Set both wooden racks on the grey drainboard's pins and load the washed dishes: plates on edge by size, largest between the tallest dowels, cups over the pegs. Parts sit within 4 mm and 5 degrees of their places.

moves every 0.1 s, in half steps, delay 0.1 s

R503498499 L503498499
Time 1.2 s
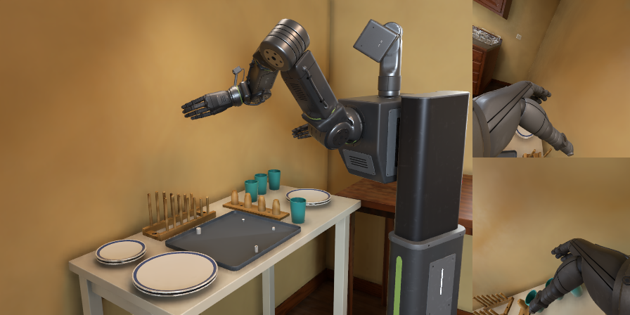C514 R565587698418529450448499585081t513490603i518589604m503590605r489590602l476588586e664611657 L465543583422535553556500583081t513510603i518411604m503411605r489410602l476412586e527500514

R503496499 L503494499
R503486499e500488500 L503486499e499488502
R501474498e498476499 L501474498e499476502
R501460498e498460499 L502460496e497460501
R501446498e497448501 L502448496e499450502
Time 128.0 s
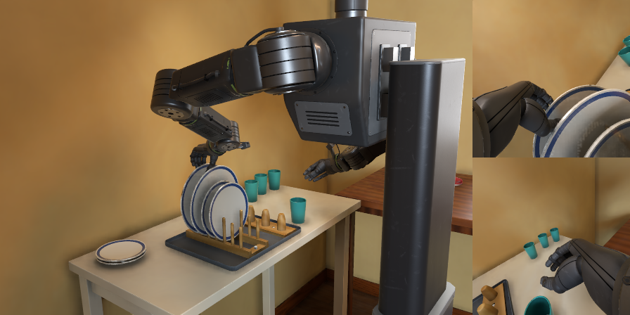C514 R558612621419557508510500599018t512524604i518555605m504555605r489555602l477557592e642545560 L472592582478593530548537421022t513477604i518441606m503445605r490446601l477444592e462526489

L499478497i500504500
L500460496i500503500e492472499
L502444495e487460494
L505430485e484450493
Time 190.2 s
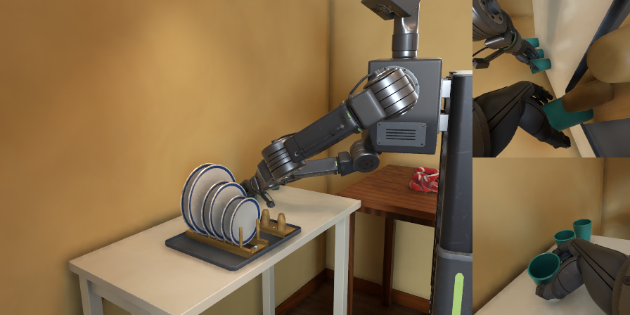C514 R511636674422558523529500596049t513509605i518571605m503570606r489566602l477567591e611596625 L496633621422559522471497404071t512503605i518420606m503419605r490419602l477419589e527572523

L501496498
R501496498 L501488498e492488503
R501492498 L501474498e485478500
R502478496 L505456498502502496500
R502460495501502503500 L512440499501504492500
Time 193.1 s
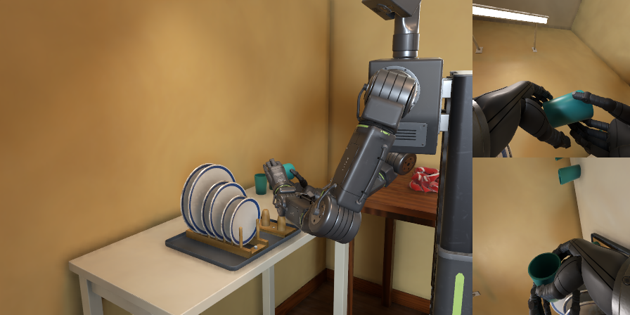C514 R538606609437423487440537571049t512509605i517572605m503570606r489566602l477567591e639599620 L530604601496531595522593470071t512503605i518420606m503419605r490419602l477419589e551599482

hold
hold
L499496506496500505500t500498500m500503500r500502500l500502501
L499494513494502508500t500493500i500506500m500508500r500508500l500507502
L499494513494502508500t500489500i500510500m500512500r500511500l500511502
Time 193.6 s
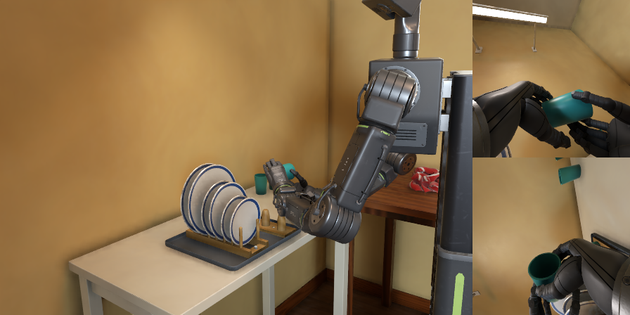C514 R538606609437423487440537571049t512509605i517572605m503570606r489566602l477567591e639599620 L530604601495532595521593469069t512501605i518420606m503421605r490420602l477420590e551599482

L501496507t500490499i500509499m500512500r500511500
Lt500490499i500509499m500505500r500506500l500506500
Lt500497500i500503500m500505500r500505500l500505500
Lt500496500i500499500m500499500r500504500
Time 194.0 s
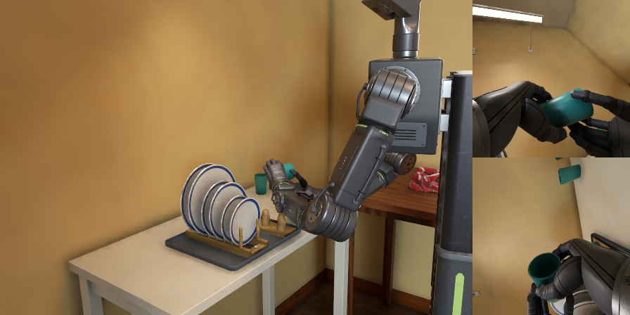C514 R538606609437423487440537571049t512509605i517572605m503570606r489566602l477567591e639599620 L530604603495534594518593467046t512490604i518430605m503432605r490432602l477431591e550598483

Li500503500m500501500r500504500l500503500
Lt501491499i499506499m500502499
Lt501487498i499509499m500505499
hold
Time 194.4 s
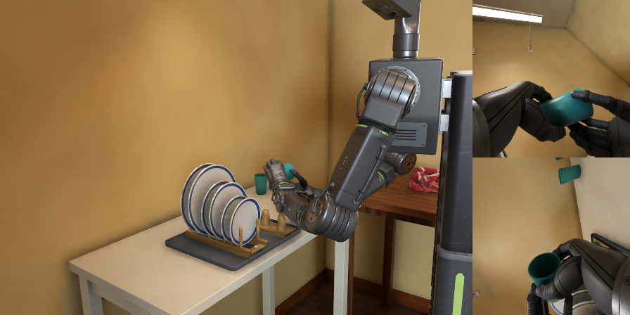C514 R538606609437423487440537571049t513509605i517572605m503570606r489566602l477567591e639599620 L530604603495534594518593467045t512488604i518430605m503432605r490436602l477435591e550598483

Lt501487498i500509499m500506499r500503500l500502500
hold
Lr500503499
L503498499i500509500
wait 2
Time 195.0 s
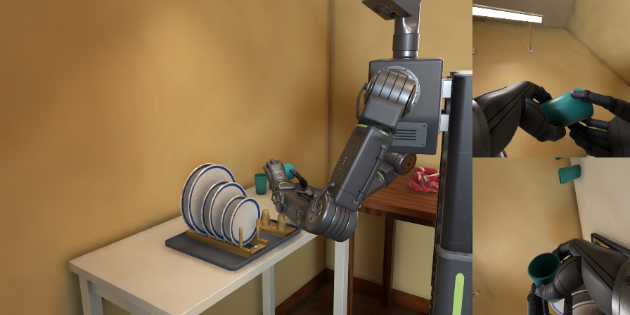C514 R538606609437423487440537571049t513509605i517572605m503570606r489566602l477567591e639599620 L530604603495534594518593467044t513488604i518431605m503433605r490437602l477436591e550598483

Rt500507499i500496500m501498499
Rt499500500i500499500m500499500r500500501
Rt500499500i500501500m500501500r500501500l500501500
Rt500499500i500502500m500502500r500502500l500502500
Rt500499500i500503500m500503500r500503499l500503500
Rt500498500i500503500m500503500r500504500l500504500
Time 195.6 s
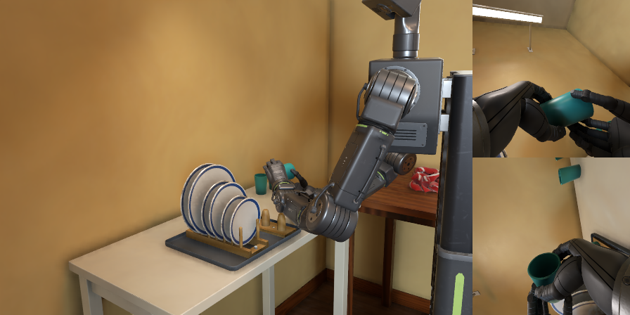C514 R538606609437423487440537571053t513507604i517574605m503572605r489567602l477569592e639599620 L530604603495534594518593467044t513488604i518431605m503434605r490437602l477436591e550598483

Rt500491500i500507500m500508500r500512500l500509499 Lt500486498m501504499r500501500
Rt500488500i500508501m500510500r500515500l500512497
Ri500507500 L503498499
Rl500506498
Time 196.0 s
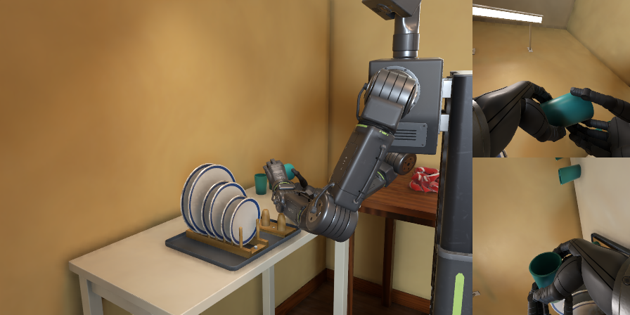C514 R538606609437423487440537571072t513497605i517582606m503581606r489580602l477579590e639599620 L530604603495534594518593467044t512489604i518432606m504434605r490437602l477436591e550598483

Rt500499500
hold
R506504501 L502498496
R513514501 L501496492
R524528504 L500494485499500502500
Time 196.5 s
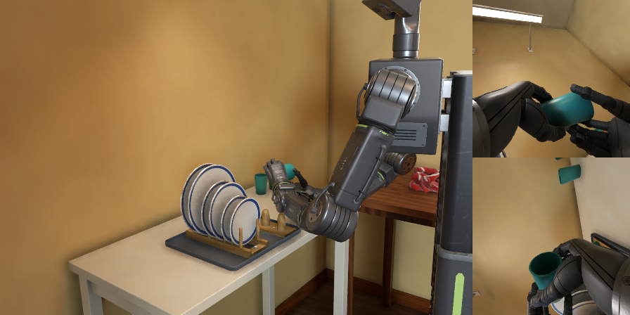C514 R538606609437423487441537571076t513495604i517584605m503583605r489584602l477582589e639599620 L530604603495534594518593467044t512489604i518432606m504434605r489437602l477436591e550598483

R535540509 L501490474497500503500
R541544527505502494500 L499490469491500509500
R539538550511504485500 L493492471484498517500
R531526584520508474500 L483500484474496530500
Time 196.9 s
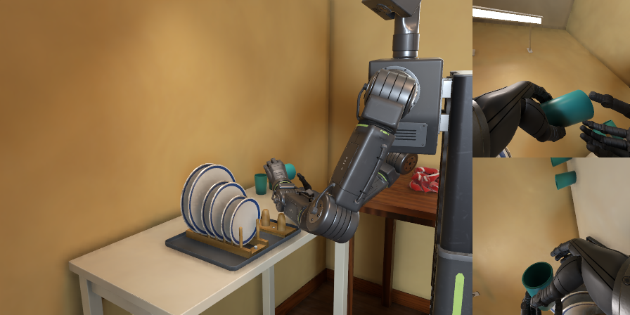C514 R543612612436424487441537572076t513495604i517584605m503583605r489584602l477582589e642597622 L530603599494536593516592465044t512489604i518432606m504434605r489437602l477436591e549597478

R522514617529510465500e535448573 L472510503463494545500
R514504644536512455500e536432586 L465516519452494558500
R510498660539514447500e536420591 L459522528445496565500
R509494666538516445500e532414585 L457524529443498569500
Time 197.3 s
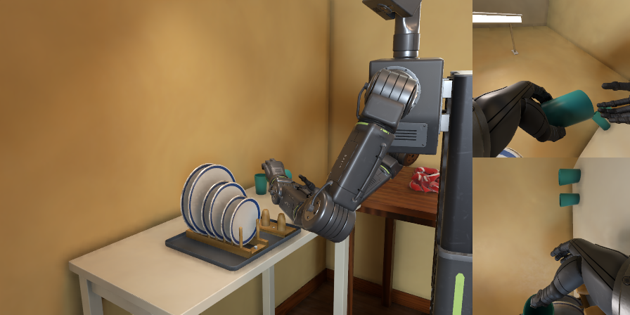C514 R546616630421441480453536581076t513495604i517584605m503583605r489584602l477582589e648588634 L525605600480552583495584447044t512489604i518432606m504434605r489437602l477436591e544594479

R508492668539516443500 L457526529442500571500
R507490667537516442500 L455526528442504571500
R507490667536516439500 L457526529442506571500
R507490665534516439500 L457528529441508568500
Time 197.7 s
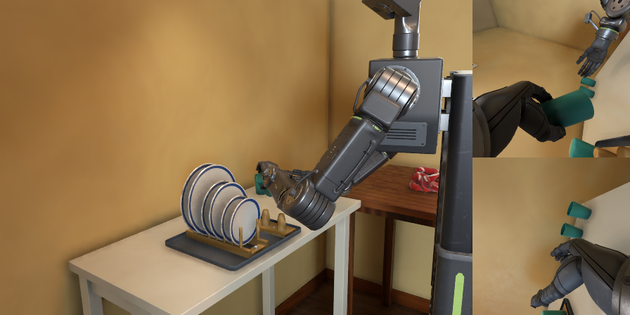C514 R547616658406474478470529591076t513495604i517584605m503583605r489584602l477582589e651574646 L517610604458563565467556424044t512489604i518432606m504434605r489437602l477436591e532586486

R506490664534516439500 L457528527445508565500
R504490664532516438500e483434547 L462530522451510557500
R504490664532516438500e472442544 L470534517459508547500
R503500655530516437500 L480544511470506533500
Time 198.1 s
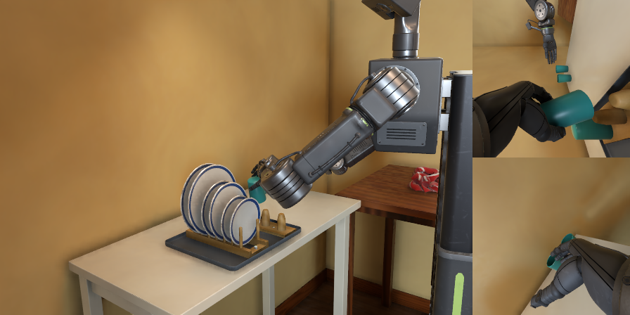C514 R547616685402511485487519597076t513495604i517584605m503583605r489584602l477582589e649563654 L510615609437561548450516415044t512489604i518432606m504434605r489437602l477436591e523576496

R504516640528514438500 L489556506480504520500
R502540615523514443500 L496562500m499504500
R501562586521512448500 L499564497
R500564555516510459500 L502560496
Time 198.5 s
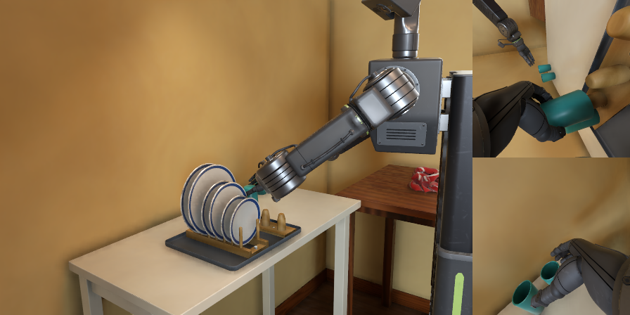C514 R548621708410544496499507600076t513495604i517584605m503583605r489584602l477582589e641560658 L507624610431559543447500415044t512489604i518432606m503433605r489437602l477436591e524578500

R499546526512506473500 L502552496
R499522508506504487500 L503540497
hold
hold
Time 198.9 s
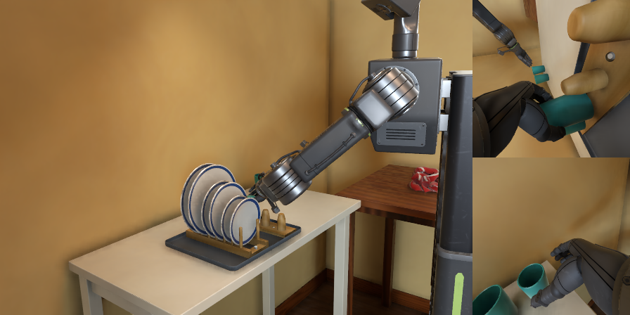C514 R548628713418557502502500600076t513495604i517584605m503583605r489584602l477582589e637562658 L507632610432559543447500415044t512488604i518432606m503434606r489437602l477436591e528581501

hold
R502500496
Lt503486498i500508499
hold
R497500497
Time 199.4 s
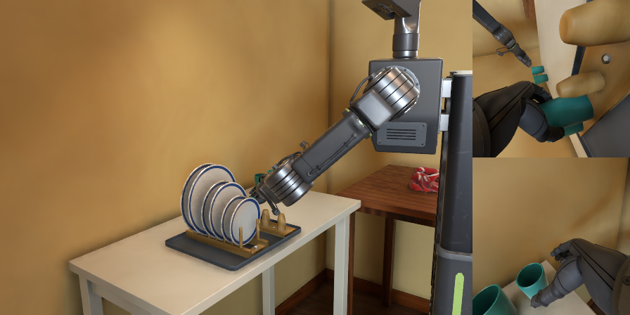C514 R548629713418557502503500600076t513495604i517584605m503583605r489584602l477582589e636562658 L508633610431559543447500415044t511488604i518432605m502433606r489437602l477436591e528582501

R480512496501500498500
R460526495
R444536497 Lt504486498
R443538496
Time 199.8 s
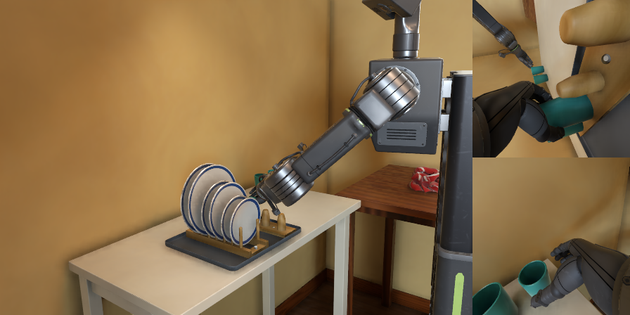C514 R543632713418557502503500600076t513495604i517584605m503583605r489584602l477582589e631566657 L508633610431559543447500415044t511488604i518432605m502433606r489437602l477436591e528582501

R458526497
hold
hold
R501500498
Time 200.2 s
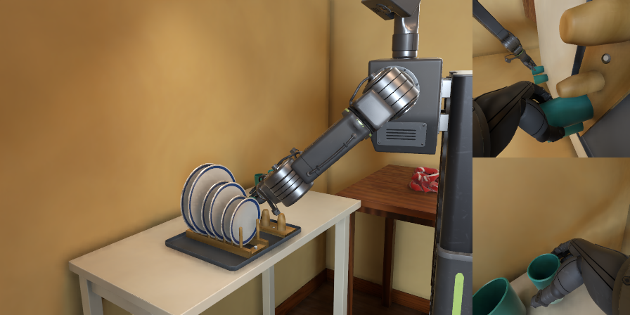C514 R538636713418557502503500600076t513495604i517584605m503583605r489584602l477582589e626571654 L508633610431559543447500415044t511488604i518432605m502433606r489437602l477436591e528582501

hold
hold
Lt505486498r500501500
hold
hold
R502496496
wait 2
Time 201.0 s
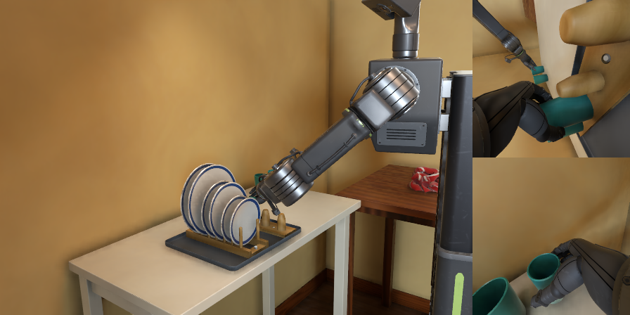C514 R538636713418557502503500600076t513495604i517584605m503583605r489584602l477582589e626571654 L508633610431559543447500415044t511488604i518432605m502433606r489436602l477436591e528582501

hold
Rt500503500i500497500m500497500r500497500l500497501 Lt504489499i499506499m501503499
Rt500508500i500491500m500492500r500491500l500492503 Lt501496500i500502500m500501500r500501500
Rt500512500i500488500m500488500r500487500l500488503 Lt500501500i500499500m500499500r500499500l500499500
Rt500511500i500488500m500488500r500487500l499495501 Lt500501500i500499500m500499500r500498500l500498500
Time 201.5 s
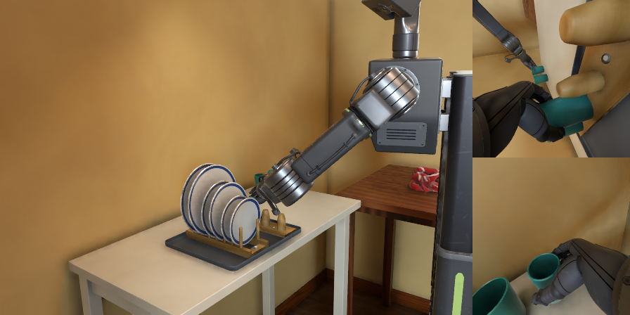C514 R538636713418557502503500600061t513502605i517576605m503576605r489576602l478572592e626571654 L508633610431559543447500415045t511489604i517431605m502433606r489436602l477436591e528582501

Rt500504500i500499500m500497500r500495500 Lt501502500i500498500m500498500r500497500l500497500
Rt500505500i500497500m500499500r500495500l499500498 Lt501502500i500498500m500497500r500497500l500497500
Rt500510500i500495500m500499500 Lt501506500i500495500m500494500r500493500l500493500
Rt500514499i500492500m500497499 Lt501510500i500490500m500489500r500486500l501488499
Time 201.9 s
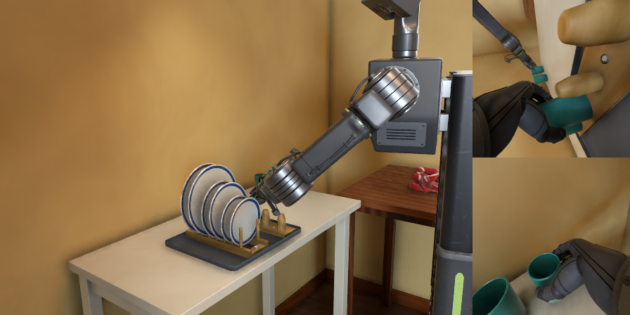C514 R538636713418557502503500600051t513508605i517572605m503571605r489568602l477568592e626571654 L507633610432559543447500415052t512492604i517428605m502429606r489432602l477432592e528582501

Ri500492500 Lt501510500m501490500r500487500l500486498
Rt501513498i500490499m500495499r500498500l500498500 Li500495500
Rt501513499
hold
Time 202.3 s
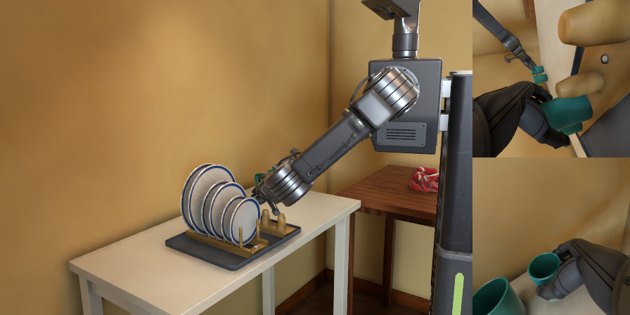C514 R538636713418557502503500600049t513509604i518571605m503570605r489566602l477567591e626571654 L508633610432559543447500415070t512502604i518419605m503420606r489419602l477420590e528582501

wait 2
R502496496 L501496498
R502490496 L501486498
R502482496 L502472496
R504464495499500502500 L504454495504500500500
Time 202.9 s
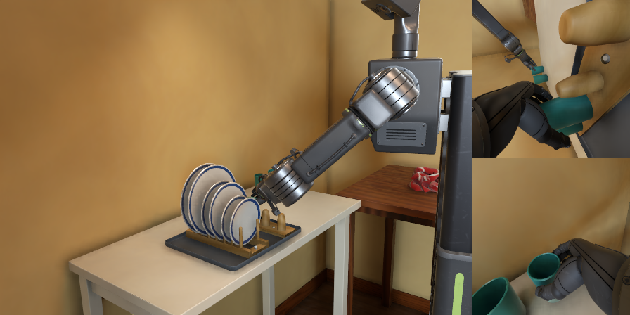C514 R538635713418558502503500600049t513508605i518571605m503570605r489566602l477567592e626570655 L507632610432559543447500415071t513502604i518419605m503419606r489419602l477420590e527581501

R508450488494498504500 L510440491510500498500
R524442467483494508500 L525434483522502495500
R539444441469488515500 L539434471537504490500
R558454414454484524500 L556440462552504486500
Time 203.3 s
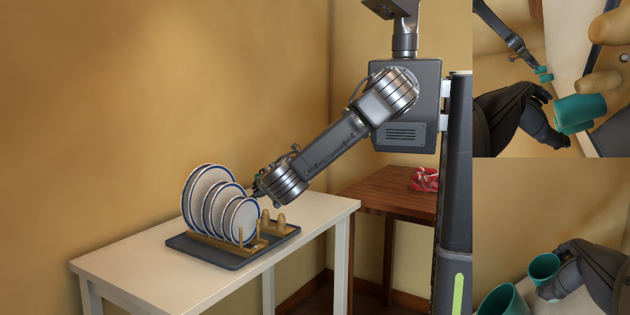C514 R540628710417555499501505600049t513508605i518571605m503570605r489566602l477567592e633562659 L510623609433557547447507416071t513502604i518419605m503419606r489419602l477420590e527581495

R569464395443480529500 L567446453565504483500
R568474381437478533500e609494472 L574452447569504483500
R563480377435478532500 L573458445572504482500
R560482376432482529500 L575460446572506482500
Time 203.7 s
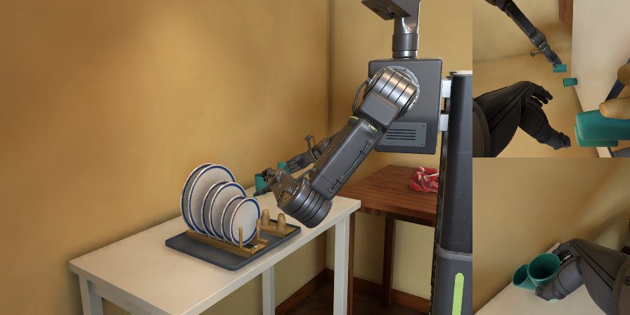C514 R549622693411537475488533594049t513508605i518571605m503570605r489566602l477567592e650559656 L520614603440545566447540425071t513502604i518419605m503419606r489419602l477420590e545595482

R553482370429484527500 L576460446575506479500
R543476359425486530500e585578398 L579458445577504480500
R525474345419488534500e564572400 L576460448573502478500
R510474336417490535500e547566405 L562466453563502482500e603518500
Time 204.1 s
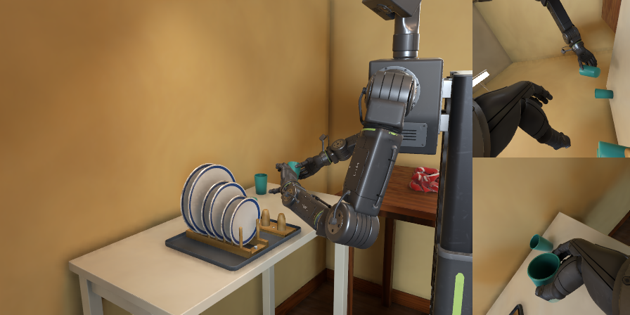C514 R556619671410510458473564572049t513508605i518571605m503570605r489566602l477567592e664570641 L533606595446521581452571449071t513502604i518419605m503419606r489419602l477420590e569604477

R494476331415492534500e530566408 L540478470542500488500e561508501
R479478331415494534500e514570410 Le528504501
R458478334413498533500
R437478341414500532500 L502500496503500499500
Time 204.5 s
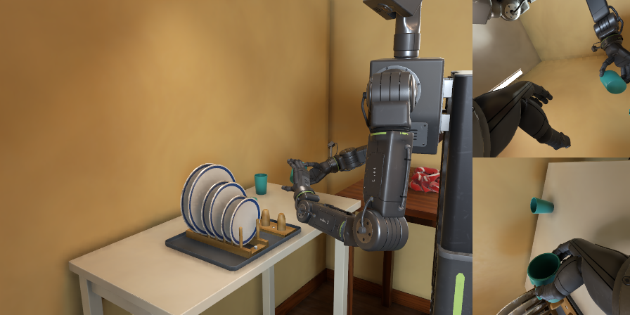C514 R555614645413473459457583536049t513508605i518571605m503570605r489566602l477567592e668580627 L539602591447506585457584467071t513502604i518419605m503419606r489419602l477420590e577605477

R422478345414502530500t502514499m501497500
R416480353419504530500
R418480365427504527500e437582382
R430482388438504521500 L498500504
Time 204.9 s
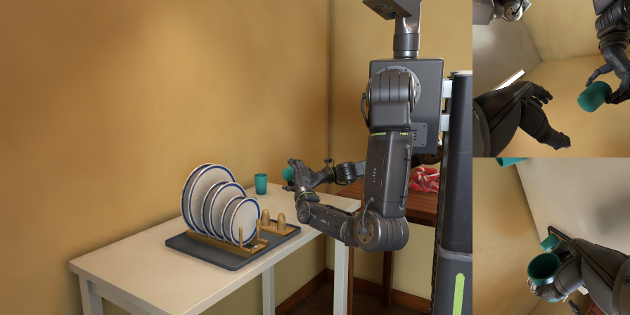C514 R544610621420444480443582498049t513508605i518571605m504570605r489566602l477567592e660594611 L539602591447506585457584468071t513502604i518419605m503419606r489419602l477420590e577605477

R453488424459502514500 L488500521
L478500540
L469502554
L467502553
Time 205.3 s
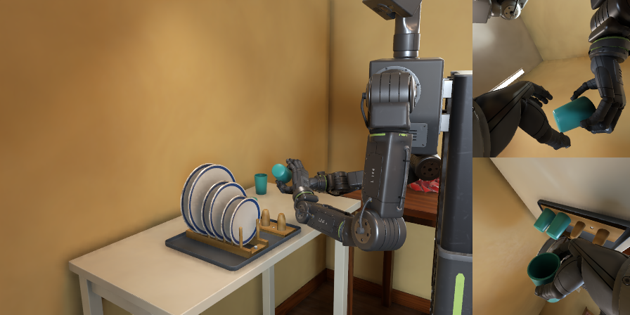C514 R536608610424435495437575481049t514508605i518571605m504570605r489566602l477567592e655599601 L537603594447505585457584468071t513502604i518419605m503419606r489419602l477420590e574605482

L477502538
R501498498
hold
hold
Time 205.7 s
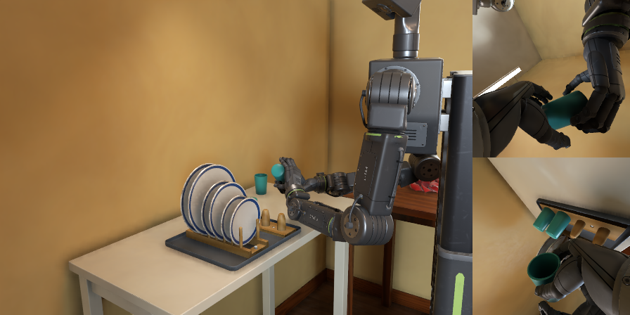C514 R536608610424435495437575481049t514508605i518571605m504570605r489566602l477567592e655599601 L533603600447506585457584468071t513502604i518419605m503419606r489419602l477420590e571606487

hold
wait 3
R502500501
hold
hold
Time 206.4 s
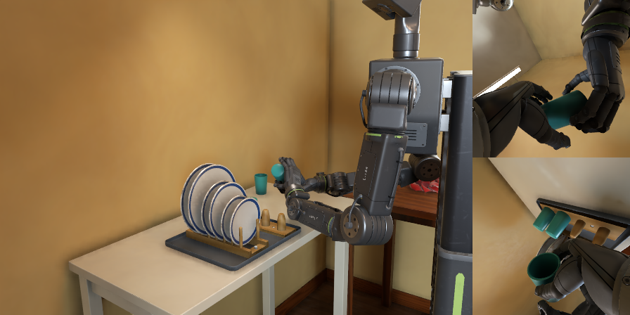C514 R536608610424435495437575481049t514508605i518571605m504570605r489566602l477567592e655599602 L533603600447506585457584468071t513502604i518419605m503419606r489419602l477420590e571606487

R501500498
hold
hold
L498496505497504501500t500497501i500501500r501501500l500502501
L495492511497506503500t500492500i500507500m500506499r501506500l500507502
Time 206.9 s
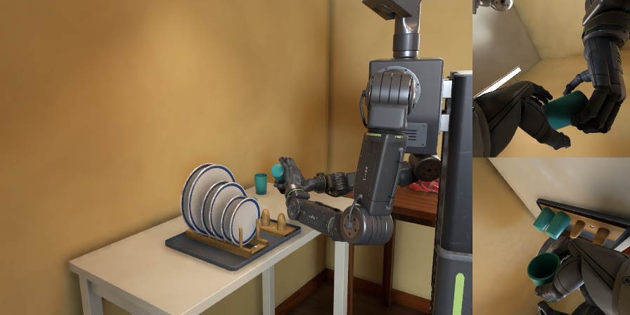C514 R536608610424435495437575481049t514508605i518571605m504570605r489566602l477567592e655600601 L533603600448506585457584468070t513502604i518420605m503419606r489419602l477420590e571605487

L495492511t500487500i500512500m500511500r500512500l500512502
L497496507i500512500m500512500r500511500l500508501
Lt500494500i500506500l500502500
Lt500496500m500501500r500505500l500501500
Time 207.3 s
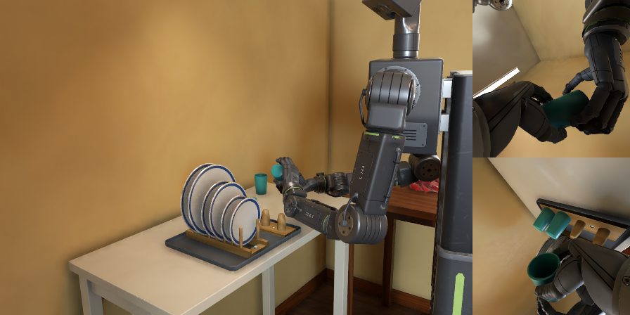C514 R536608610424435495437575481049t514509605i518571605m504570605r489566602l477567592e655600601 L532602602450506586455583468047t513490604i517431605m503431606r489431602l477431592e568605488

Lt501492500i500503500m500500499
Lt501487498i500506499m500501499l500502500
Lt501489499
Lt501487498i500510499m500505500r500503500l500503500
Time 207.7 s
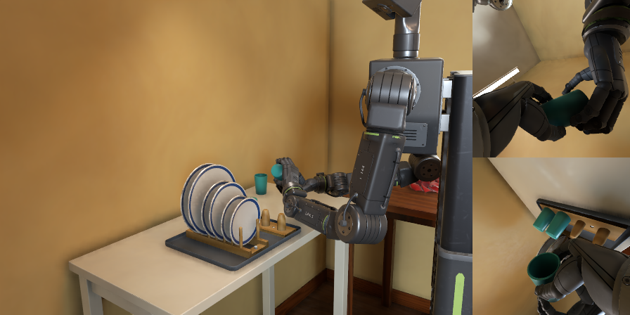C514 R536608610424435495437575481049t514509605i518571605m504570605r489566602l477567592e655599601 L532602602450506586455583468045t513488604i518430605m503431605r489434602l477433592e568605488

Rt499514498i499491500r500498500 Ll500503500
Lr500503500l500503500
Rt500507500i500495500m500498500r500499500 Lt501487498
R503498499t501500500i501500500m500499500r500501500
Rt501499500i500501500m500501500l500501500
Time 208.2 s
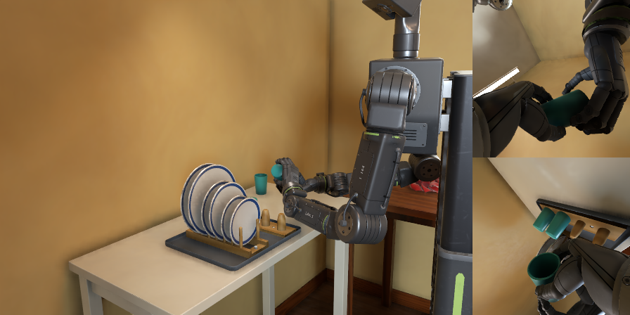C514 R536608610424435495437575481051t514508605i518572605m504570605r489565602l477567592e655599601 L532602602450506586455583468044t513488604i518431605m503432605r489435603l477435592e568605488

Rt500499500i500502500m500502500r500502500l500502500
Rt500498500i500502500m500503500r500503500l500503500
Rt500497500i500502500m500503500r500504500l500504500
Rt500492500i500507500m500508500r500513500l500512498
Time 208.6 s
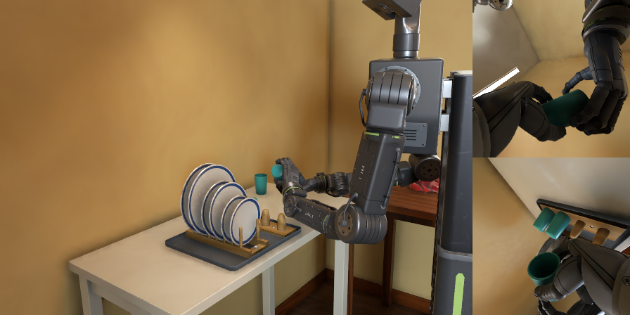C514 R536608610424435495437575481055t514506605i518574605m504573605r489568602l477570592e655599601 L532602602450506586455583468045t513488604i518431605m503432605r489435603l477435592e568605488

Rt499489500i500510500m500510500r500516500l500514496
Rr500512500
Rr501506500l500505498
hold
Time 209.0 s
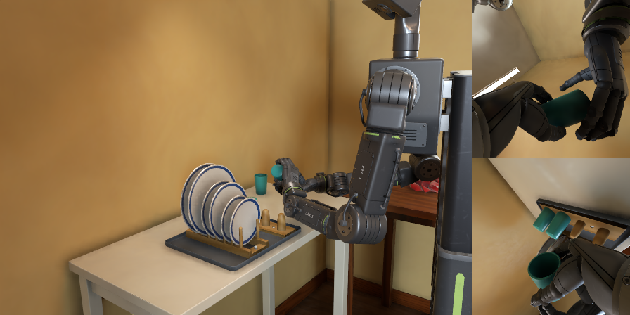C514 R536608610424435495437575481076t513495605i518584605m504583605r489584602l477584588e655599601 L532602602450506586455583468045t513488604i518431605m503432605r489436603l477435592e568605488

hold
R507504499 L502498495
R514510498 L506498492
R528522501 L509498484498500499500
R540532503503500499500 L514498473497500501500t500486498
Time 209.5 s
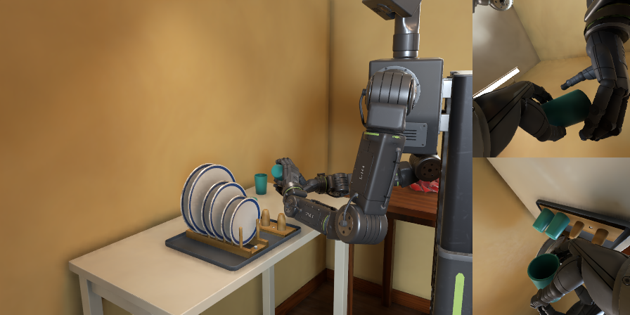C514 R538610611424435495437575481076t513495605i518584605m504583605r490584602l477584588e656599600 L533602601450507586455583467045t513488604i518431605m503432605r489436603l477435592e569605487

R545536518511500496500 L512498468489498504500
R538532537521500492500 L505502469475496511500
R525524568537500486500 L491510481460494517500
R508512600555500481500 L474516495441492524500
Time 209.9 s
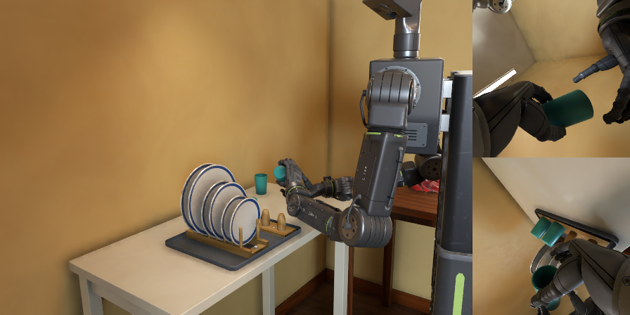C514 R544615615422438489439579488076t513495605i518584605m504583605r490584602l477584588e659597601 L533603597448514584452577458044t513488604i518432605m503432605r489436603l477435592e568604480

R494504627568500475500 L458520505429490527500
R486498645578500471500 L449522510419490530500
R482494654584500469500 L449528510416488531500
R479490655586500470500 L453536507417488529500
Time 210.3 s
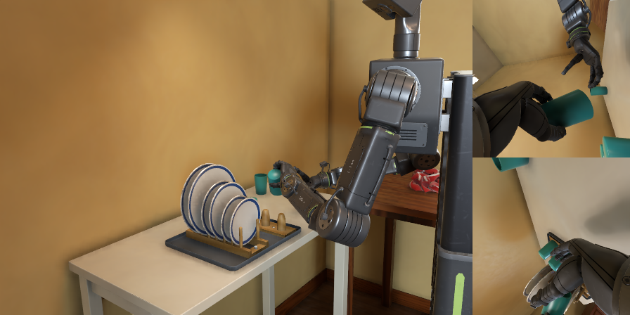C514 R542617636415459468452585521076t513495605i518584605m504583605r490584602l477584588e658591622 L527607599440537570446545429044t513488604i518432605m503432605r489436603l477435592e548596478

R480488653586500470500e466408645 L461546504423488525500
R481486651587500471500 L471554500434490521500
R482486649588500469500 L483562499452494514500
R479488650588500469500 L492568499470496508500
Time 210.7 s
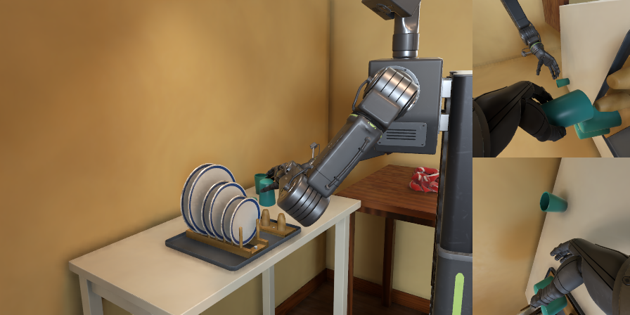C514 R538617660411493455464572559076t513495605i518584605m504583605r490584602l477584588e652576644 L521616599430552549447508416044t513488604i518432605m503432605r489436603l477435592e532586485

R480488644586500470500 L497568497485498504500
R480490638581500470500 L501564498
R487496632578500471500 L502558496
R492510626578502471500e420428547 L502552496
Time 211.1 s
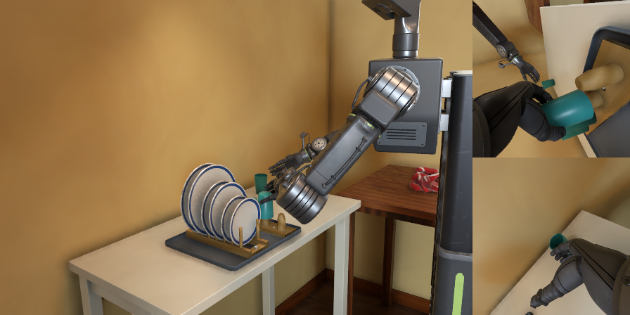C514 R534617682413527459473543586076t513495605i518584605m504583605r490584602l477584588e640559659 L520627599429554545448501415044t513488604i518432605m503432605r489436603l477435592e535588487

R496532612578502471500e427472522 L502542496
R496558583575502474500e428510505 L503526497
R493568554563500476500e434530495
R493554525542500484500e453530492
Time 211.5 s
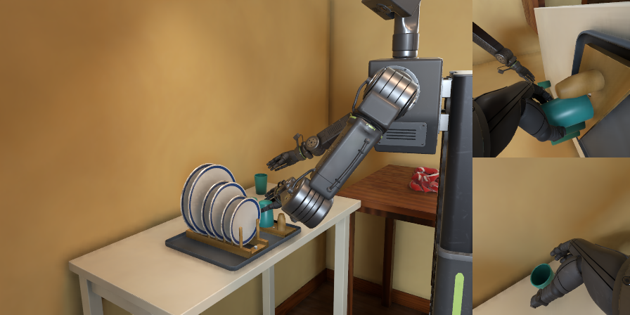C514 R533624699418552477477508597076t513495605i518584605m504583605r490584602l477584588e630557661 L520633599429554545448502415044t512488604i518432605m503432605r489435603l477435592e537591488

R495532506e473520492
hold
hold
hold
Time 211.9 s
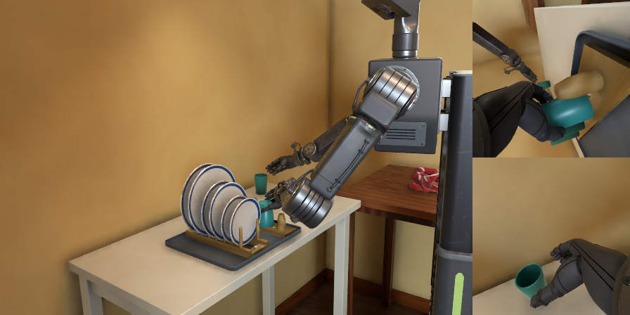C514 R533628701420558482478500597076t513495605i518584605m504583605r490584602l477584588e626559660 L520633599429554545448502415044t512488604i518432605m503432605r489435603l477435592e537591488

hold
L499500497
hold
R498498495
hold
